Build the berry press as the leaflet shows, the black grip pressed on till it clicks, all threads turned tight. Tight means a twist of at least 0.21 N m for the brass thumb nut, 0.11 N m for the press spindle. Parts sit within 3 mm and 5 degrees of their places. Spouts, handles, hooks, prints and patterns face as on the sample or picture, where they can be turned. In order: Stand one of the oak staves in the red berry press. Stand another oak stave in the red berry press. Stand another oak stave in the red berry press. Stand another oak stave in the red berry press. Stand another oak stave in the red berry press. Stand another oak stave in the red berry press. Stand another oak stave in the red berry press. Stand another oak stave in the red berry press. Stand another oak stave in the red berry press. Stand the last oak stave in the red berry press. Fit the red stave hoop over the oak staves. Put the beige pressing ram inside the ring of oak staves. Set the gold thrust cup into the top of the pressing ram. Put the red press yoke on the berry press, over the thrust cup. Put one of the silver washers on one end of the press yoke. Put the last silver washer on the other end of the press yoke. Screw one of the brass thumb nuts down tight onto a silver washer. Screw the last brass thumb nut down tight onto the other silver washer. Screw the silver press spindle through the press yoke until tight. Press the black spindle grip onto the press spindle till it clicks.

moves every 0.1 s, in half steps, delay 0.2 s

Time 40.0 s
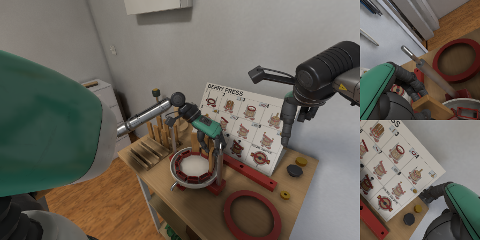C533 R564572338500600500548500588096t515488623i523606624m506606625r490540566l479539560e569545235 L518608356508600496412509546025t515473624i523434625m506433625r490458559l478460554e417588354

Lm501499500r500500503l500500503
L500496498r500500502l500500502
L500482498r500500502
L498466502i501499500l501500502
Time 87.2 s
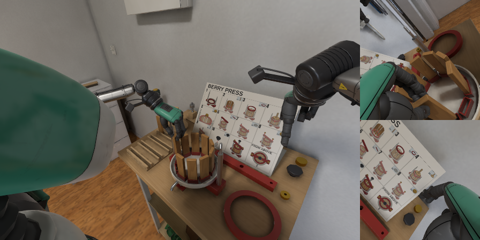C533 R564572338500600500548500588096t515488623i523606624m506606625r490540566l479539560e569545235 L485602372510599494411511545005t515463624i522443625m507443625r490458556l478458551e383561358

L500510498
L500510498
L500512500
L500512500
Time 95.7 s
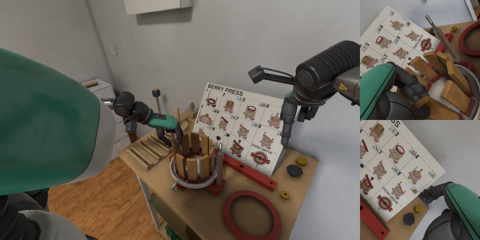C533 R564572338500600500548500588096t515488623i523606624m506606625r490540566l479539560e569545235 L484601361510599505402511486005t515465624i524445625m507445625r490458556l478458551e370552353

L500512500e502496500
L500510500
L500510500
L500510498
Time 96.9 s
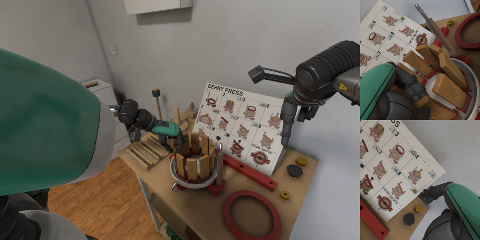C533 R564572338500600500548500588096t515488623i523606624m506606625r490540566l479539560e569545235 L484608361509599506401510487010t515468624i524443625m507444626r490458556l478458551e371553354

Lt500503499i500495500m500494499r500500501l500500501
Lt500508500i500490500m500489500r500501502l500502503
L498500500500500502500t500506501m499491500r500501506l501502505
Lt500503501l501501503
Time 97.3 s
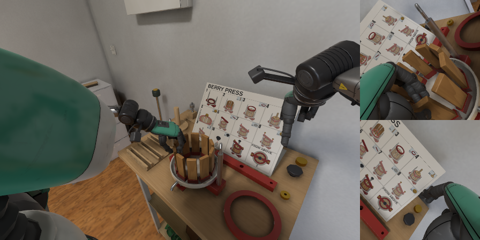C533 R564572338500600500548500588096t515488623i523606624m506606625r490540566l479539560e569545235 L484608361510599506401510487019t515472624i524438625m507437625r490459557l478458552e371553354

Ll501502503
Lr500500502l501502503
Lr500500502l500501504
L500494498r500500502l500500502
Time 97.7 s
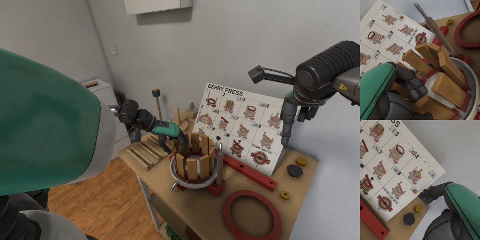C533 R564572338500600500548500588096t515488623i523606624m506606625r490540566l479539560e569545235 L484608361509599506401509486028t515475625i524432625m506432625r490460563l479461557e371553354

L500478498r500500502l500500501
L507460493t500503500i500497500m500496500r500500502l501500501
L520452476500500498500
L536454453500502498500e534470507
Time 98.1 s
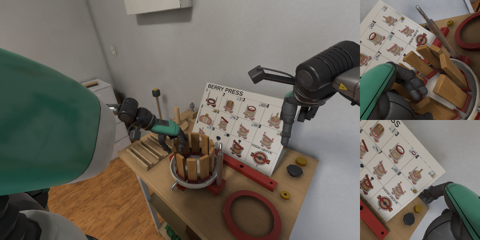C533 R564572338500600500548500588096t515488623i523606624m506606625r490540566l479539560e569545235 L485603360509599506401510486031t515476625i524431625m506430625r490460565l479461559e372552354

L554460431498504498500
L564472415498506496500
L566496410499506494500
L564522411499506494500e579494513
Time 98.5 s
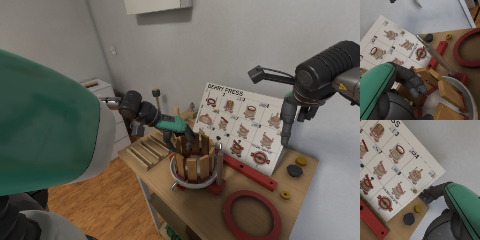C533 R564572338500600500548500588096t515488623i523606624m506606625r490540566l479539560e569545235 L494596348511599505401511489034t515478625i524429625m506428625r490459566l479461560e381546356

L568540416499508494500e585498512
L573548422499508494500
L575556428499508494500
L572564434497506494500
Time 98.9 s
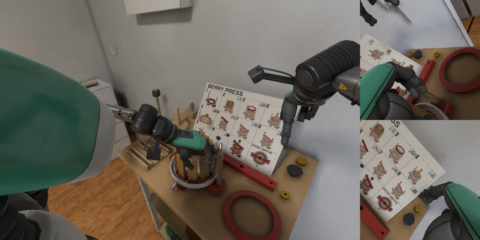C533 R564572338500600500548500588096t515488623i523606624m506606625r490540566l479539560e569545235 L510604329515599504401515494034t515478625i524429625m506428625r490459566l479461560e398546358

L563576443497506492500
L552586455499506492500
L535588469501506494500e547564496
L522580484500504496500e528556497
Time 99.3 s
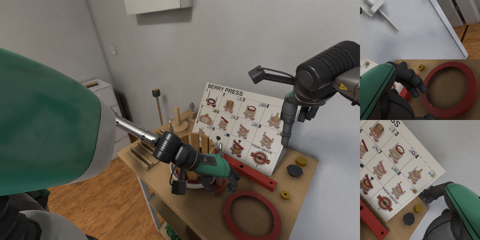C533 R565572338500600500548500588096t515488623i523606624m506606625r490540566l479539560e569545235 L522620318519598502402519499034t515478625i524429625m506428625r490459566l479461560e415557359

L509560495e512544497
L502538500
L500516500
hold
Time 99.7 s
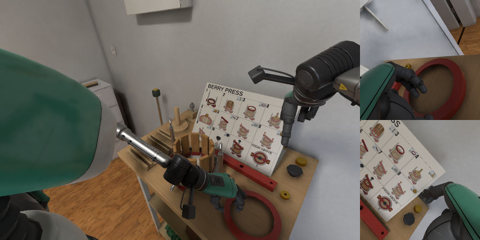C533 R565572338500600500548500588096t515488623i523606624m506606625r490540566l479539560e569545235 L524630317520598501402520500034t515478625i524429625m506428625r490459566l479461560e419566358

hold
L500514502
L500530504500502500500
L500544502
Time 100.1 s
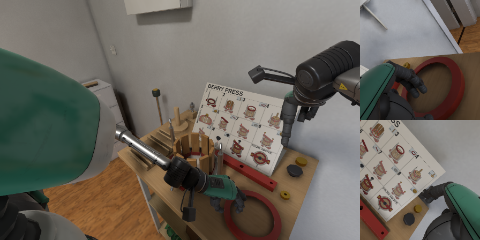C533 R564572338500600500548500588096t515488623i523606624m506606625r490540566l479539560e569545235 L524633317520598501402520500034t515478625i524429625m506428625r490459566l479461560e419567358

L500544502t500496500i499503500m500503500
L500538500t500493500i499505500m500505500
L500526500i500505500
Lt500494500i500505500m500505500
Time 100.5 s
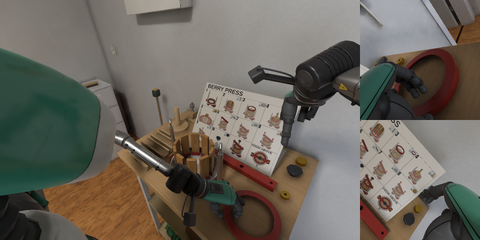C533 R564572338500600500548500588096t515488623i523606624m506606625r490540566l479539560e569545235 L524641317520598501402520501028t515474625i523432625m506431625r490459566l479461560e419573357

L498504500t500500499i500505500m500505500
Lt500501500i500505500m500505500
Li500506500m500505500
Li500501500m500501500
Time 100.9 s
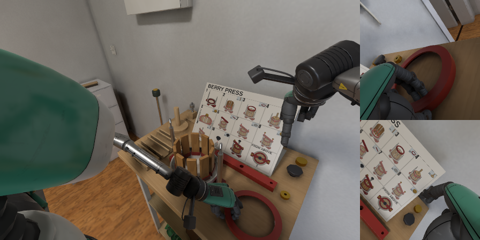C533 R564572338500600500548500588096t515488623i523606624m506606625r490540566l479539560e569545235 L524642317520598501402520502018t515471624i524438626m506437625r490459566l479461560e419574357

Lt501491497i499504498m500504498r500500499l500499499
Lt502480493i498509496m500508496r500500497l500500497
Lt503473490i498513495m499512495
Lm499512494r500500497l501500497
Li498514495r500500497l501499497
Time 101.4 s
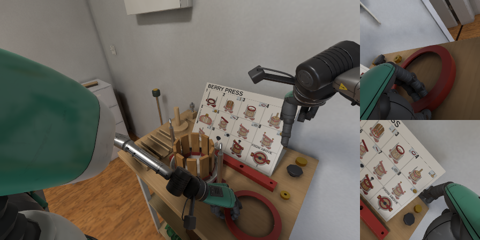C533 R564572338500600500548500588096t515488623i523606624m506606625r490540566l479539560e569545235 L524642317520598501402520502014t515468623i523440625m507439625r490459564l479461558e419574357

Lm500513494
Lr500500497l500500498
Ll500500498
L500486500r500499497l500499498
L500464500e502468504
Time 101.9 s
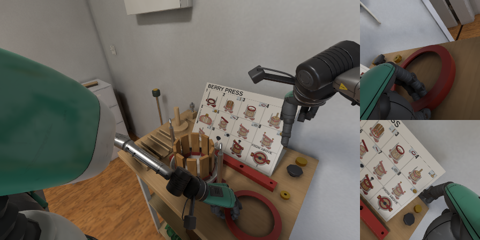C533 R564572338500600500548500588096t515488623i523606624m506606625r490540566l479539560e569545235 L524642317520598501402520501013t515468623i523440625m507439625r490460559l479460554e419574357

L498430496500494500500
L493402491500486500500r500499499l500499499
L485386485502478498500e494446503
L480382480502472498500e498442500
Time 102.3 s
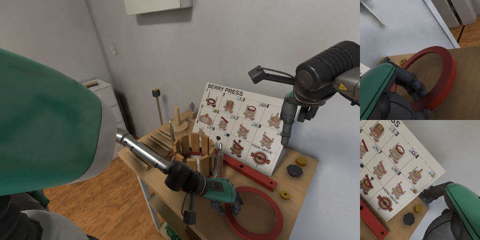C533 R565572338500600500548500588096t515488623i523606624m506606625r490540566l479539560e569545235 L523627316520598502402520495014t515468623i523440625m507439625r490458557l478459552e419567358

L474382476500468498500r499499499l500499499e504442496
L468384473500466498500e507438493
L463388471500466500500e511438489
L461386470500464500500e516434483
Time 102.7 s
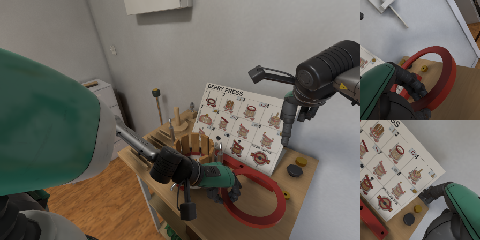C533 R564573338500600500548500588096t515488623i523606624m506606625r490540566l479539560e569545235 L519607312520598507405521476014t515468623i523440625m507439625r490457556l478458551e419555357

L458392478500464500500e512434481
L458398494502466498500
L462418523502466500500
L465442559500466500500
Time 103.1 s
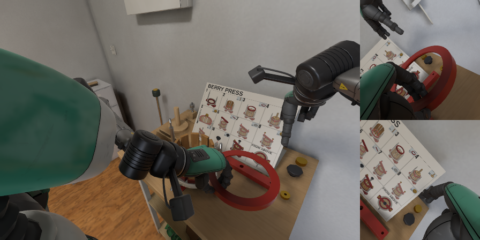C533 R565572338500600500548500588096t515488623i523606624m506606625r490540566l479539560e569545235 L510583309518597513415522452014t515468623i523440625m507439625r490457556l478458551e421542354

L466462587500466500500
L462476605500464498500e439496511
L460490609502464498500e435498510
L454504606502464498500
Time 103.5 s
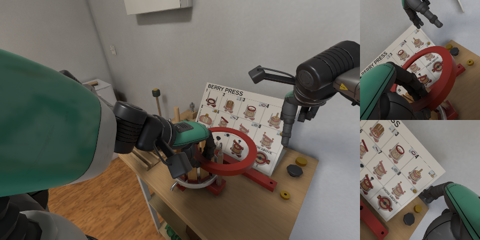C533 R565572338500600500548500588096t515488623i523606624m506606625r490540566l479539560e569545235 L504576324515597516428522435014t515468623i523440625m507439625r490457556l478458551e412539355

L456528592502468500500
L463560575502470500500
L475582550502474500500
L486588527502478498500e507530507
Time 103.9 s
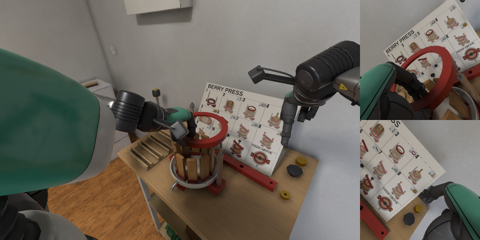C533 R564572338500600500548500588096t515488623i523606624m506606625r490540566l479539560e569545235 L495582344512597520445523420014t515468623i523440625m507439625r490457556l478458551e401543358

L493574511502484498500
L498554502502492500500
L500530500
hold
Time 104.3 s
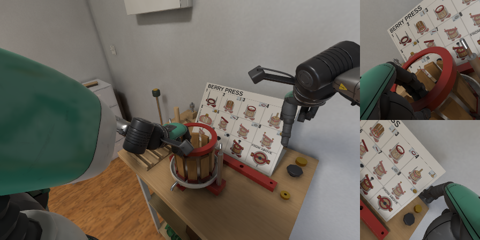C533 R565572338500600500548500588096t515488623i523606624m506606625r490540566l479539560e569545235 L493598347510597522454524414014t515468623i523440625m507439625r490457556l478458551e402549359

hold
Lt504475490i498513495m498513494
hold
hold
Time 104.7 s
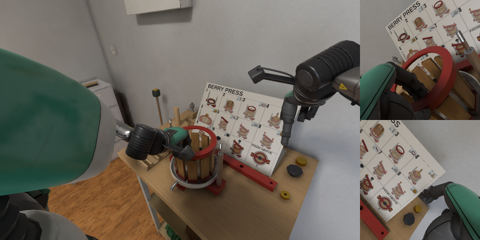C533 R564572338500600500548500588096t515488623i523606624m506606625r490540566l479539560e569545235 L493599348510597522454524414014t515468623i523440625m507439625r490457556l478458551e403550359

L500500500
L500504500
L498508500500500498500
L498510498
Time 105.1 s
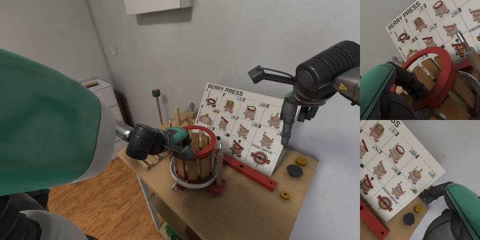C533 R564572338500600500548500588096t515488623i523606624m506606625r490540566l479539560e569545235 L493599348510597522454524414014t515468623i523440625m506439625r490457556l478458551e403550359

L498510500
L500508500
L500508500
L500508498
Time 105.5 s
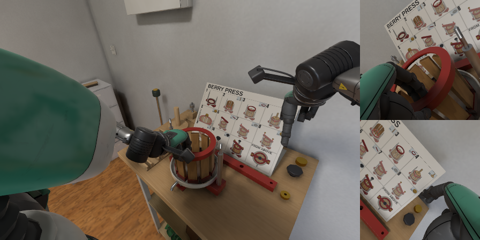C533 R564572338500600500548500588096t515488623i523606624m506606625r490540566l479539560e569545235 L493601348510597522454524414014t516468623i523440625m506439625r490457556l478458551e402551359

L500508498
L500508500
L500508500
L500508500
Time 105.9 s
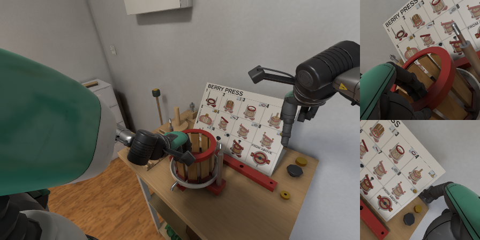C533 R564572338500600500548500588096t515488623i523606624m506606625r490540566l479539560e569545235 L493604348510597522454524414014t516468623i523440625m506439625r490457556l478458551e403552360

L500508500
L498506500
hold
hold
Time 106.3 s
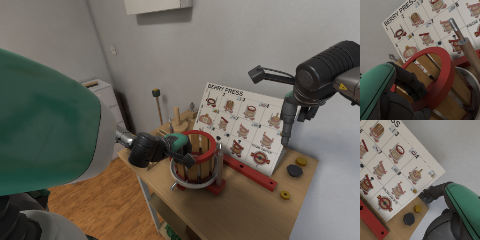C533 R565572338500600500548500588096t515488623i523606624m506606625r490540566l479539560e569545235 L493605348510597522454524414014t516468623i523439625m506439625r490457556l478458551e403553360

Lt502476490
hold
hold
L500498498
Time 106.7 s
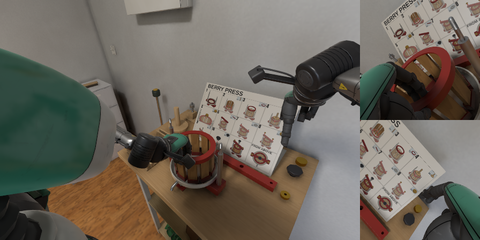C533 R564572338500600500548500588096t515488623i523606624m506606625r490540566l479539560e569545235 L493605348510597522454524414014t515468623i523440625m506439625r490457556l478458551e403553360

L502498496t502480493i499511496m499510495
Lt501492498i500504499m500504499
Lt500501500i500499500m500499500
Lt500501500m500499500
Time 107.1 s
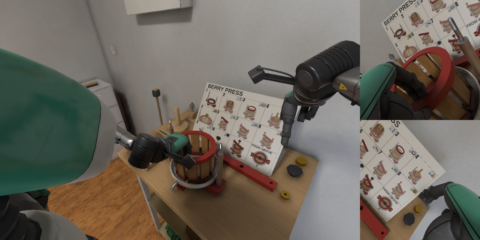C533 R564572338500600500548500588096t515488623i523606624m506606625r490540566l479539560e569545235 L493605347510597522454524414014t515468623i524439625m506439625r490457556l478458551e404553360

Lt500501500i499499500m500498500
Lt500502500i500498500m500498500
Lt500505500i500494500m500495500r500500501l500501501
Lt500506501i500494500m500495500r500500503l501502503
Lt500503501r500501504l501502506
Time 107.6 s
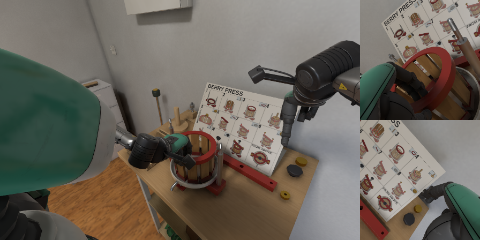C533 R564572338500600500548500588096t515488623i523606624m506606625r490540566l479539560e569545235 L493605347510597522454524414020t515471624i523436626m506436625r490457556l478458551e404553360

Lr500502507l500501503
Lm500499500l501502503
Lr500499503l501501503
Lr500500502l501501503
